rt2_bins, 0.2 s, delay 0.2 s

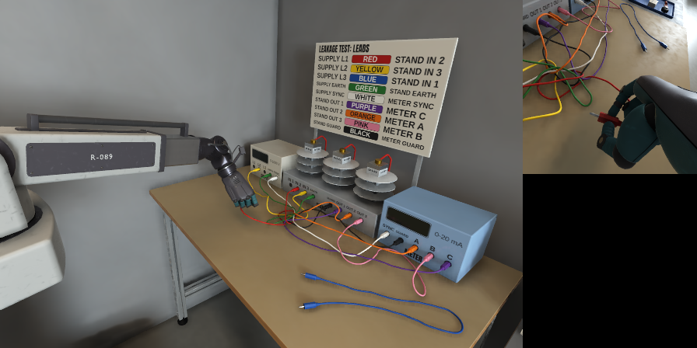R 681 -38 73, 38 13 -92, -20 -96 -21, 0, tips 18 36 104, 20 59 104, 7 32 70, -8 29 64, -17 31 56. Base. Camera 37 -658 557, 70 61 -38, 66 -75 1

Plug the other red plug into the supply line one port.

0 128 128 128 128 128 128 255 128 128 128 128 128 128 128 128 128 128 128 128 128 128 128 153 161 128
